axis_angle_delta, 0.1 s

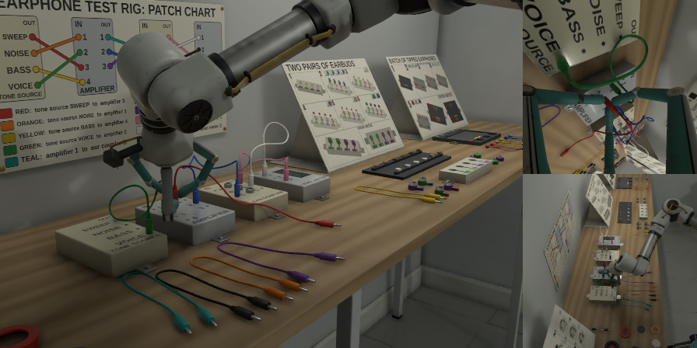R 718 -280 48, 40 -44 -81, 55 -59 59, 11, tips 0 -16 166, 9 5 165, -9 4 166. Base. Camera 67 282 318, 62 -75 -25, -77 -64 0

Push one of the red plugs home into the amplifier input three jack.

position: 0.0 0.0 0.0; gripper: 0.0; thumb: 0.0 0.8 -0.5; index: -1.1 -0.6 -0.6; middle: 1.2 -0.6 -0.6
